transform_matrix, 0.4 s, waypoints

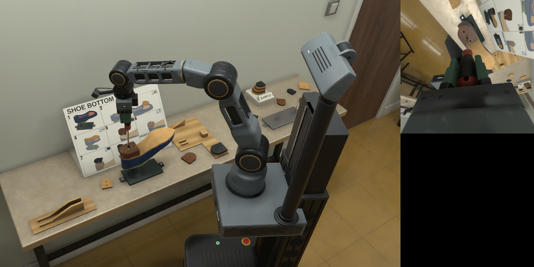R 514 -157 336, -2 -1 -100, 3 -100 1, 32. Base. Camera 423 999 1293, -12 -74 -67, -99 10 7
matrix: 0.999 0.034 -0.016 0.514 0.033 -0.999 -0.007 -0.157 -0.016 0.006 -1.000 0.336; gripper: 0.032
base: 0.000 0.000 0.000

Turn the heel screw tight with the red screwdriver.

matrix: 0.537 0.843 -0.003 0.511 0.843 -0.537 -0.017 -0.154 -0.016 0.007 -1.000 0.336; gripper: 0.000
